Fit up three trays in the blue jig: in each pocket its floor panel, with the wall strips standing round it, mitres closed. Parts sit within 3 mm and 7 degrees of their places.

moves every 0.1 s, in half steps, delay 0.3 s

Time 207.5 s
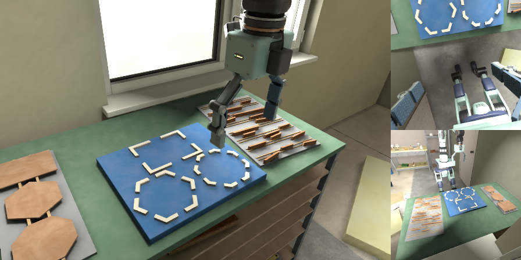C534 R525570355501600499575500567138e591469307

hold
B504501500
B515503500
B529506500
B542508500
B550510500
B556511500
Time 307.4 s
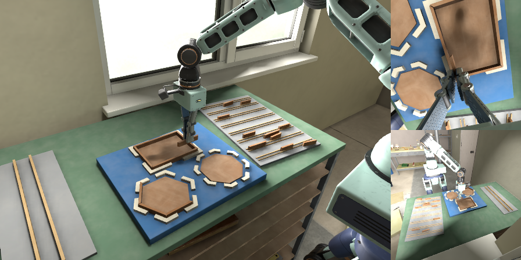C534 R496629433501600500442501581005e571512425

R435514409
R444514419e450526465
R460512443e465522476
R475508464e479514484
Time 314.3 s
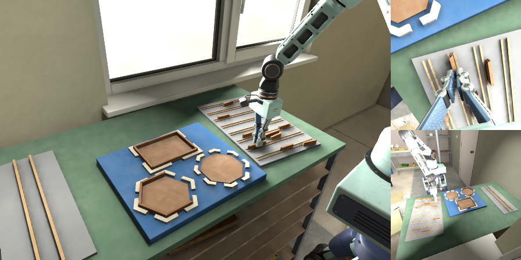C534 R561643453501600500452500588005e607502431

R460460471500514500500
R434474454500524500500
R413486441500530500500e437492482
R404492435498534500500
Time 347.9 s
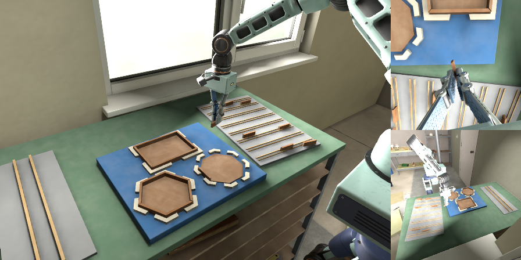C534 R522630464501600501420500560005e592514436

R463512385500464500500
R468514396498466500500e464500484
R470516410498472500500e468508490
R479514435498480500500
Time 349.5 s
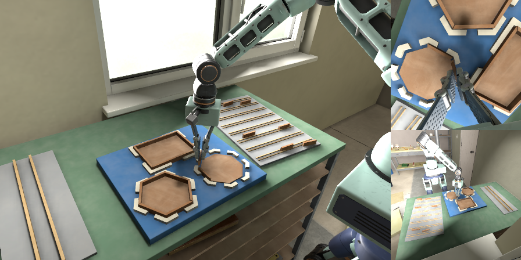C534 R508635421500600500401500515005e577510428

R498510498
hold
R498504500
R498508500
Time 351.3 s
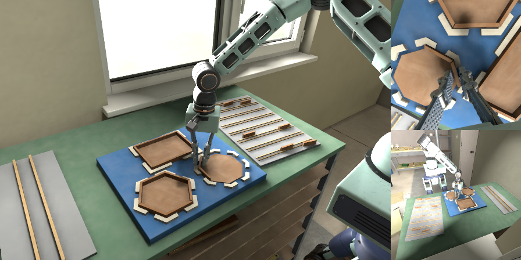C534 R508640420500600499401500515017e575513428

R513472524500506500500
R523474546500510502500
R534484571501516504500
R544492591501520506500
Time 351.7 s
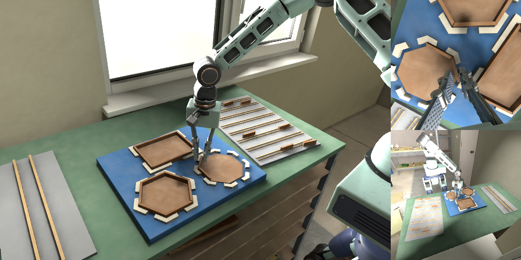C534 R509636422500600499401500516017e576511428

R550496602501522506500e562502525
R553496606501524504500e560506525
R553496606503524504500e553508520
R551496606505524505500
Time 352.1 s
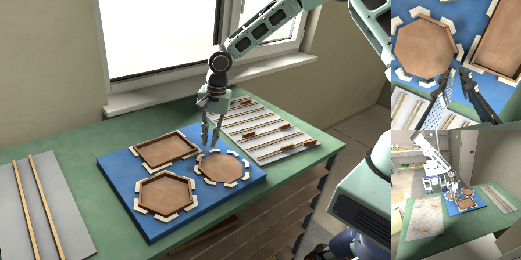C534 R515633436497600500404497527017e586508431

R553496606503524506500
R553496606503524506500
R552496608505524503500
R552496608505524503500
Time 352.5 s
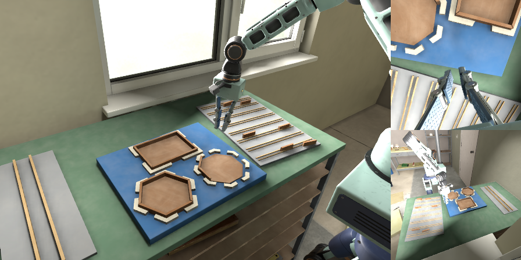C534 R529632463493600503412493546017e599510436

R553500606505526503500
R554504608505526505500e530536521
R552506610505524505500
R554508610507524503500
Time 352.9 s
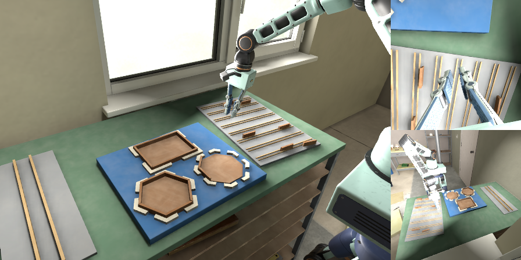C534 R540631487491599506422489562017e607514439

R551512606507524503500
R551516604507524503500
R553520604507522503500
R544518589507520503500
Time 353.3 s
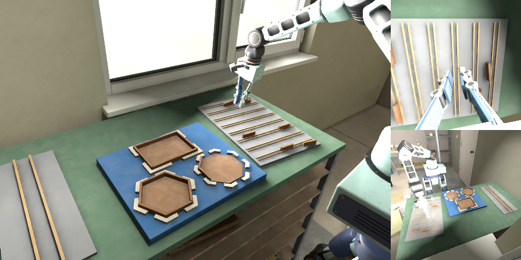C534 R550632508489599511434485574017e612523444

R534516571506516501500
R522512549504512501500
R510506529
R502500512
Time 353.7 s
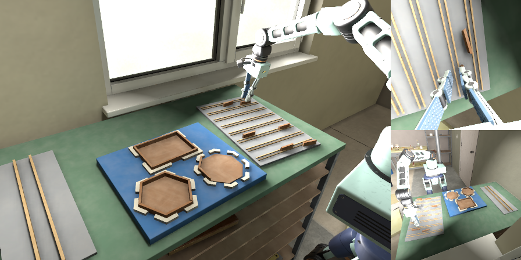C534 R562636532489598516449481584017e611537448

R498500502502500500500
hold
hold
R498516500
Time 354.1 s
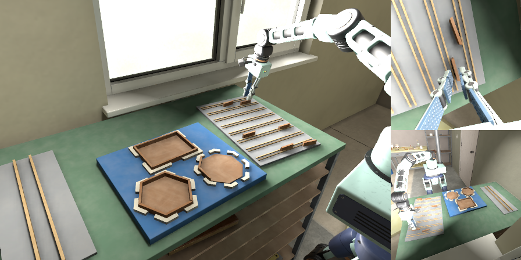C534 R564638537489598517452480586017e609544449

R496532503
R495534505
R497522505500502500495
R500510500
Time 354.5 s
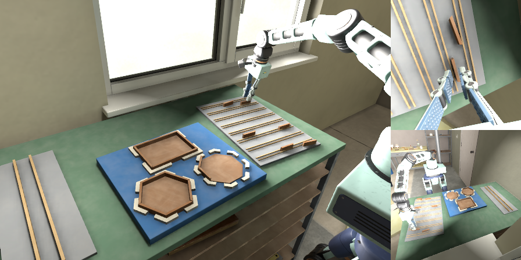C534 R564640537489598518453479586017e609544449

R503504495502500500483
hold
R502498500500500500500
hold
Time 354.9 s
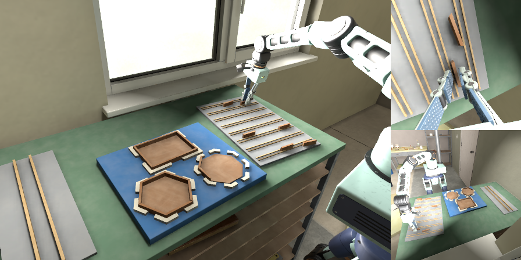C534 R564644538489598518453479586017e607549450

hold
hold
hold
hold
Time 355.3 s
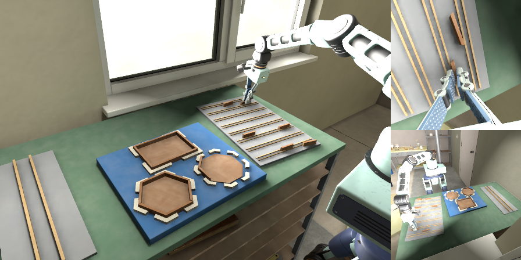C534 R564644537490598518453479586006e608547450

hold
R500492500
R500480500
R500464498
R497452493
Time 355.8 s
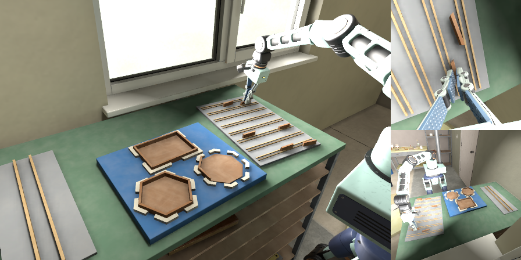C534 R564644537490598518453479586005e608547450

R487454474498498498500e515456491
R477462454
R466476427496498499500
R455486405493496497500
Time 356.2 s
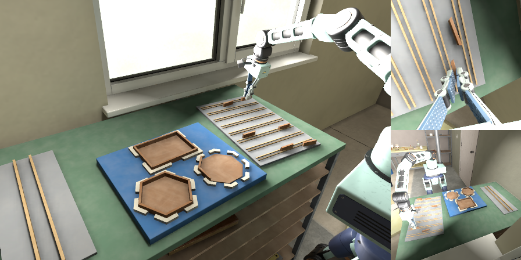C534 R564637537490598518453479586005e609542449

R451494393493496495500
R446496388491496496500
R448494388491496498500
R445494386493496497500e481454475
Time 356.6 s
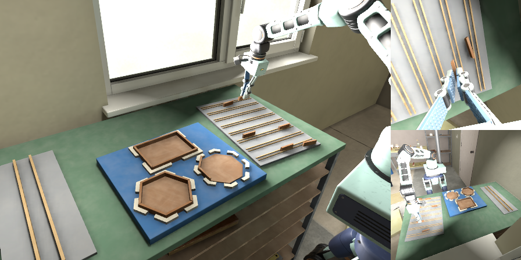C534 R557631522491598516451481585005e611528445

R448496388493496497500
R448496390491496496500
R446498390491496496500
R446500388493496497500
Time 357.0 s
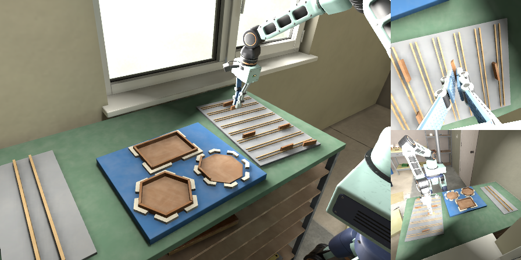C534 R545630497493599512448486584005e607515439

R448502388493496497500
R448506392493496497500
R448510392493496497500e456492482
R448512390493496495500e452498483
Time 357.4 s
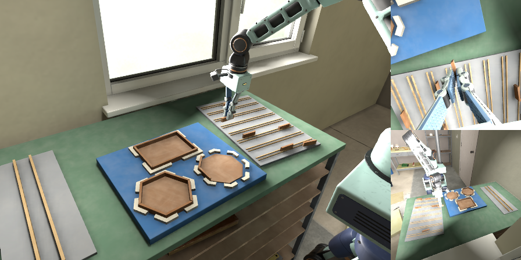C534 R533629472496600507445492583005e598507433

R452514397495496497500e450502481
R457514413495496497500
R469512437
R482508461
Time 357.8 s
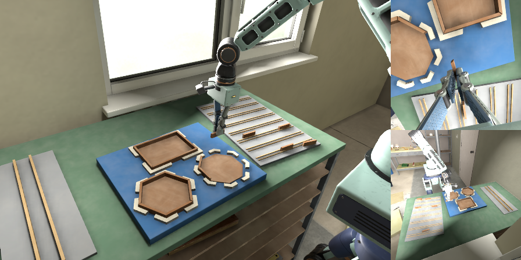C534 R522631447499600503443497582005e588504428

R492504481498500500500
R497500494
hold
hold
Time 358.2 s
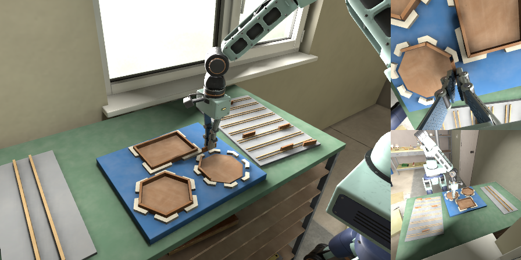C534 R515634433501600501441499581005e580505425

R503504504498500500500
R503510506
R503514504
R500516500
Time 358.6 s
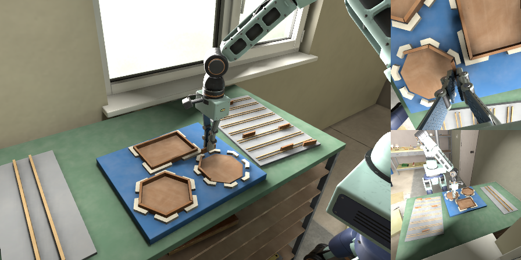C534 R515634432501600501441500581005e580505425

R499518496
R500516498
R498510500
R496504503
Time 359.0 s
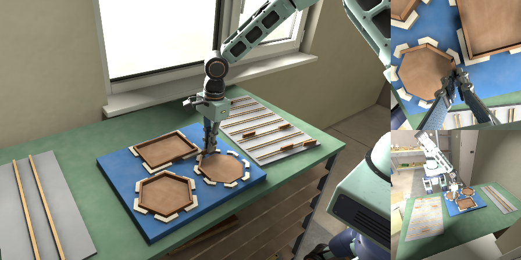C534 R515637432500600500441501581005e579507426

R498504502
R498506500
R500508500
R500506500
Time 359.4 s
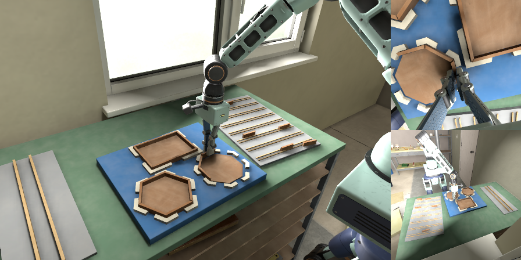C534 R515639432501600500441501581005e578508427

hold
hold
R500500500500500500511
hold
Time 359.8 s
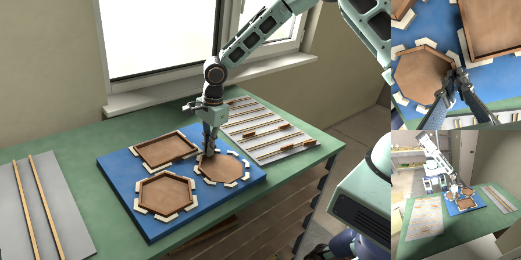C534 R515640432500600500441500581005e577509427

hold
hold
hold
R500494500
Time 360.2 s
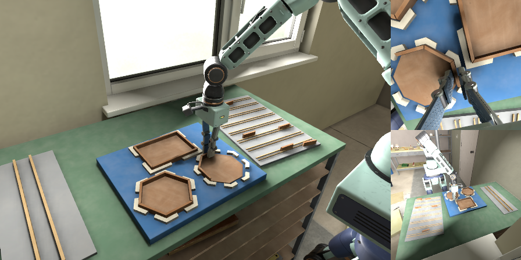C534 R515640432500600500441500581017e577509427

R500488502
R503478506
R505470515
R512472539502500502500
R518480564505500503500
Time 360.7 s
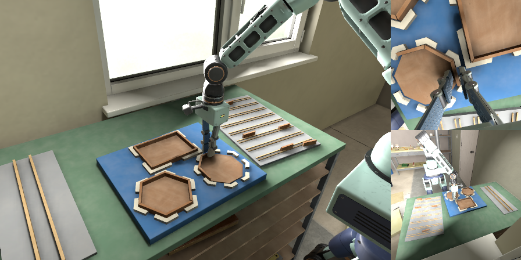C534 R515640432500600500441500581017e578508427

R525488589505500503500
R531494606507500505500
R534496614507500505500
R535494616507500505500e543524530
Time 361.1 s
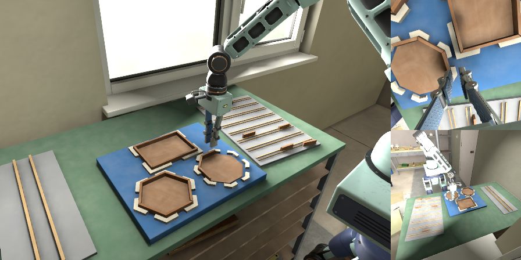C534 R518634440499600502441498581017e583505427

R533494616507500505500e543526530
R535496617507500505500e536528528
R533496618509500504500e532532526
R533498616509502504500
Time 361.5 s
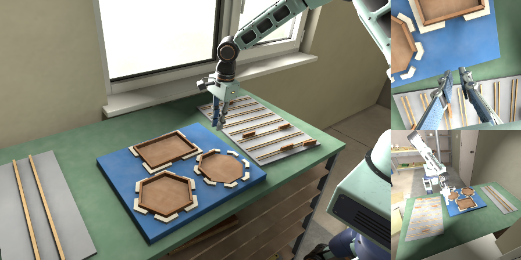C534 R524632462496600505441494580017e592509433

R533502616509502506500
R535508617509500506500
R535514617509500504500
R532518612507500505500
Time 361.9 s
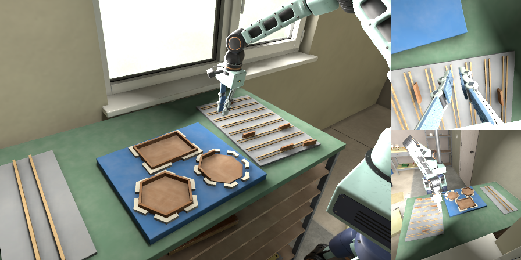C534 R531631487493599510441488580017e599517440

R528520601507500505500
R528522592509502504500
R519518566
R508510539504500501500
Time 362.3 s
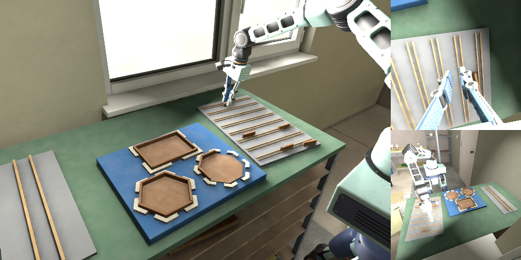C534 R538633513489598515442481580017e602531446

R500504518
hold
hold
hold
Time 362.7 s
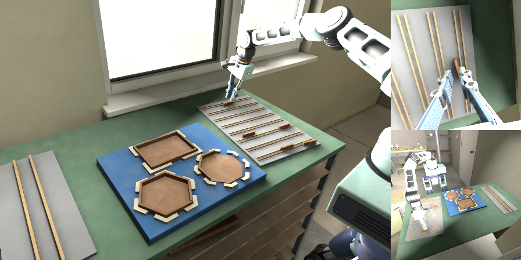C534 R544638531486597518443477579017e600543448

R499516504
R497530507
R495532505
R494522503502500502495
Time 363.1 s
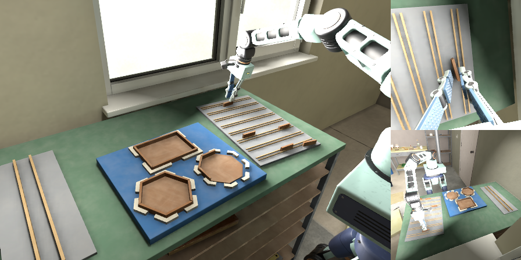C534 R544638532486597519443476579017e600544448

R498512498
R503504495500500500485
R504500497
hold
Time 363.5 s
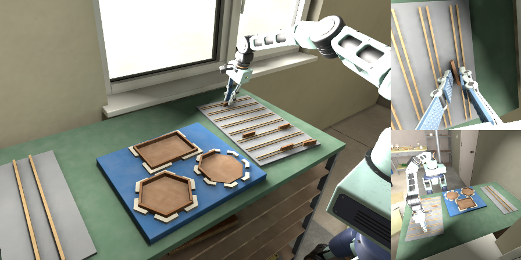C534 R543643533486597519444476579017e598549449

hold
R500498500
R500492500
R500482500
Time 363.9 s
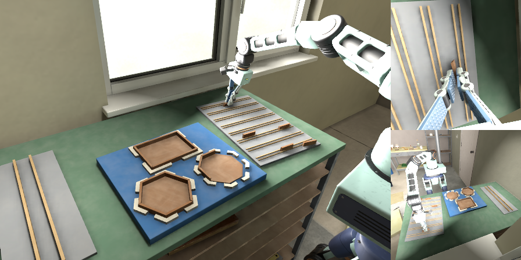C534 R543644532485597520444476579006e599548449

R500466498
R499454494
R497454476498506498500e513454493
R493460454495510497500e516442489
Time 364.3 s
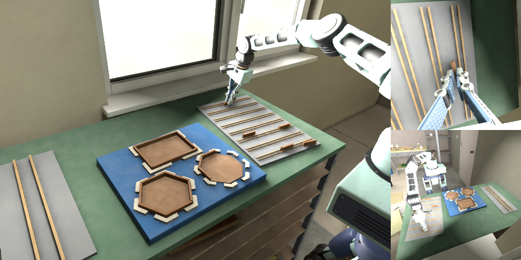C534 R543642532485597520444476579006e599547449

R486472425495516497500e511428484
R483484403493522497500
R484492387491526496500
R483494383489526496500
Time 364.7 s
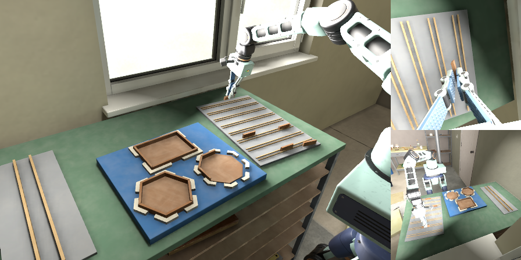C534 R542633527487597519447477581005e602536447

R481494379489528496500
R481494379489528496500
R481496379489528498500
R481498383489526498500
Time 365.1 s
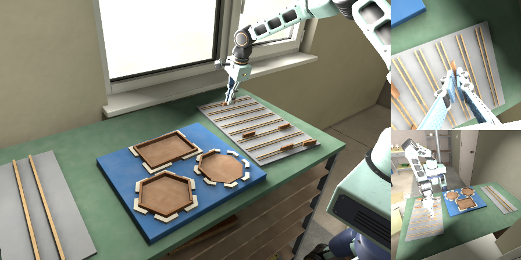C534 R539630504493598517462482591005e601518441

R479502382489526498500
R479504380489528498500e474470468
R479508380489528498500
R480512386490526500500
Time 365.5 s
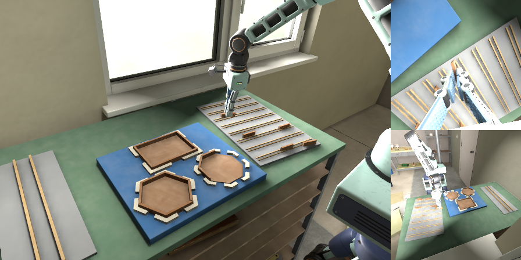C534 R536629481497599512479488597005e595506432

R481516394490524500500
R484516407492520500500
R489512435494516501500
R494508458496510501500
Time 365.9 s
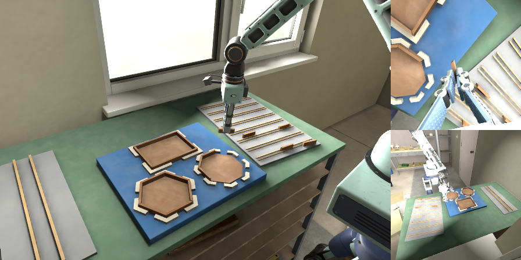C534 R531631451500600505502495600005e588499424

R496504480
R499500496498500500500
hold
hold
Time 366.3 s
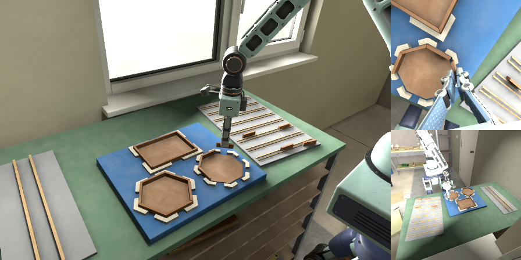C534 R529634436501600501515499599005e583497420

R500504500500500502500
R502510500501500504500
R502514500
R500518500
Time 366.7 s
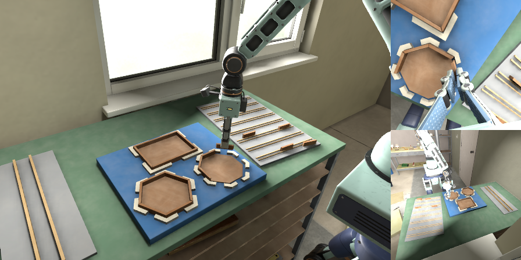C534 R529634435501600500515500599005e584497420

R498518498
R498516498
R498510500
R498504502
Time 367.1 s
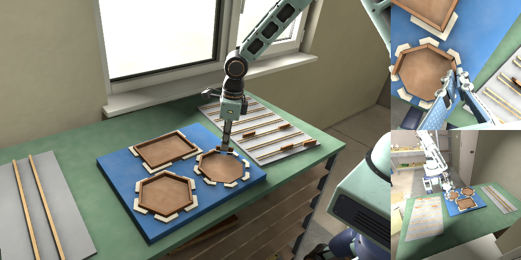C534 R529637435499600500515500599005e583498421

R500504502
R500506502
R500508500
hold
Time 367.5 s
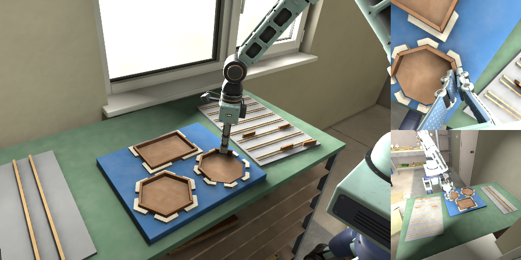C534 R528639435499600500515500599005e581500421

R500502500
hold
hold
R500500500500500500511
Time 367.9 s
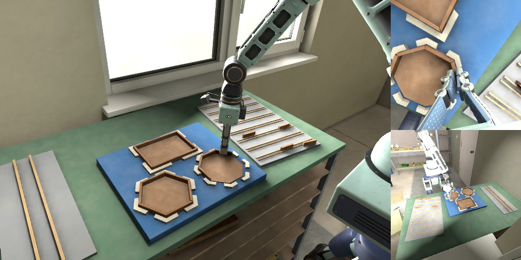C534 R528640435499600500515500599005e581500422

hold
hold
hold
R500498500
R500492500
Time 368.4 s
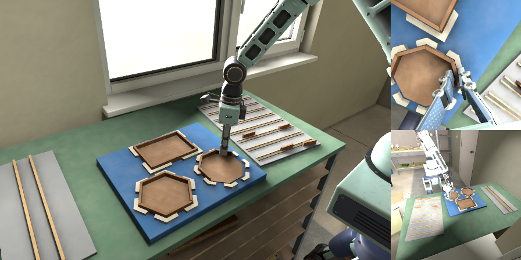C534 R528640435499600500515500599017e581500422

R502484502
R505474505500498500500
R514472518500490500500
R529474535500480500500
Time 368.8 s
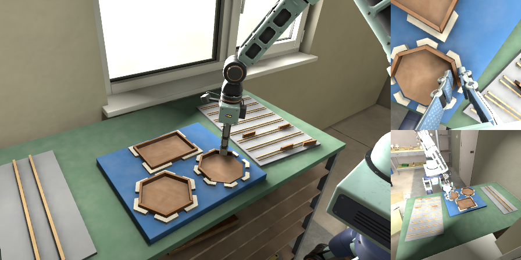C534 R528639435499600500515500599017e581500422

R546480556500470500500
R559486574500462498500e570510535
R567496585500458498500
R570508588500454498500
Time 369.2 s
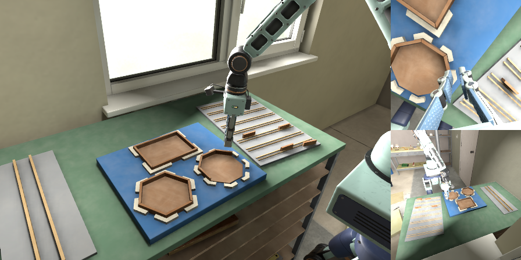C534 R533633441499600500504500600017e587497422

R565516581500456498500
R559526572502462500500
R546526556502470500500
R529522535502480500500
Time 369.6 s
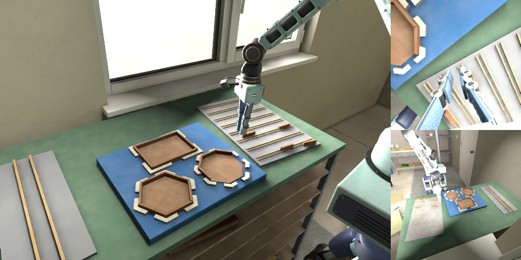C534 R547633459500600500472500596017e602501430

R516514519502490500500
hold
R500500502
hold
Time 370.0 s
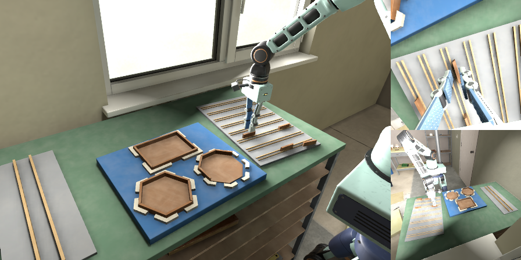C534 R556638470500600500453500588017e610508436

hold
R500514500
R500526500500498498500
R500526500
